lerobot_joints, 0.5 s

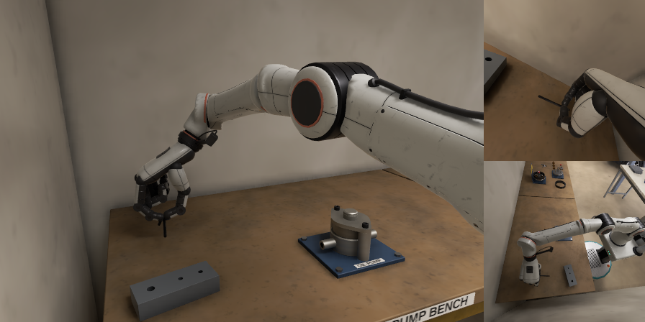R joints -2 67 36 13 87 -107, 807 164 53, -7 2 -100, 26 97 0, 0, tips 25 55 154, 26 75 157, 10 64 90, -14 60 80, -31 59 72. Torso joints 518. Base. Camera 55 340 399, 85 -45 -26, -47 -88 -3
{"j1.pos": -1.9, "j2.pos": 66.6, "j3.pos": 35.7, "j4.pos": 12.8, "j5.pos": 87.1, "j6.pos": -107.2, "grip.pos": 0, "thumb_x.pos": 24.6, "thumb_y.pos": 54.9, "thumb_z.pos": 154.0, "index_x.pos": 26.5, "index_y.pos": 74.8, "index_z.pos": 156.5, "middle_x.pos": 9.5, "middle_y.pos": 63.6, "middle_z.pos": 89.6, "ring_x.pos": -14.4, "ring_y.pos": 59.9, "ring_z.pos": 79.8, "little_x.pos": -31.1, "little_y.pos": 59.1, "little_z.pos": 72.4, "t1.pos": 517.9, "forward.pos": 0.0, "left.pos": 0.0, "turn_left.pos": 0.0}

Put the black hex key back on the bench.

{"j1.pos": -1.9, "j2.pos": 67.0, "j3.pos": 35.1, "j4.pos": 12.7, "j5.pos": 87.4, "j6.pos": -107.1, "grip.pos": 0, "thumb_x.pos": 25.4, "thumb_y.pos": 59.9, "thumb_z.pos": 152.0, "index_x.pos": 27.5, "index_y.pos": 68.3, "index_z.pos": 152.7, "middle_x.pos": 9.5, "middle_y.pos": 63.7, "middle_z.pos": 89.7, "ring_x.pos": -14.7, "ring_y.pos": 60.3, "ring_z.pos": 79.6, "little_x.pos": -30.5, "little_y.pos": 59.1, "little_z.pos": 72.2, "t1.pos": 517.9, "forward.pos": 53.6, "left.pos": 21.3, "turn_left.pos": 0.0}
